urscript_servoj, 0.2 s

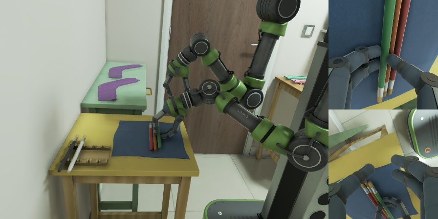R joints -11 -1 136 -18 -98 -160, 446 -185 109, 0 0 -100, -96 30 0, 23, tips 0 -21 145, 12 19 146, -12 19 146. L joints -41 -2 112 -44 -59 -134, 515 -11 23, 44 0 -90, 90 0 44, 7, tips 0 13 145, 12 -11 146, -12 -11 147. Torso joints 528. Base. Camera 580 752 465, -9 -91 -41, -100 6 8
servoj([-0.1870, -0.0091, 2.3748, -0.3077, -1.7164, -2.8000]) # right
rq_move(208) # right
set_thumb([0.000, -0.021, 0.145]) # right
set_index([0.012, 0.019, 0.146]) # right
set_middle([-0.012, 0.019, 0.146]) # right
servoj([-0.7072, -0.0401, 1.9541, -0.7686, -1.0280, -2.3444]) # left
rq_move(241) # left
set_thumb([0.000, 0.013, 0.145]) # left
set_index([0.012, -0.011, 0.146]) # left
set_middle([-0.012, -0.011, 0.147]) # left
set_torso([0.528])
set_base([0.000, 0.000, 0.0000])

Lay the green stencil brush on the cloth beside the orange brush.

rq_move(207) # right
set_thumb([0.000, -0.021, 0.146]) # right
set_index([0.012, 0.020, 0.146]) # right
set_middle([-0.012, 0.020, 0.146]) # right
servoj([-0.7029, -0.0375, 1.9567, -0.7617, -1.0292, -2.3529]) # left
rq_move(255) # left
set_thumb([0.000, 0.009, 0.143]) # left
set_index([0.012, -0.007, 0.145]) # left
set_middle([-0.012, -0.007, 0.145]) # left
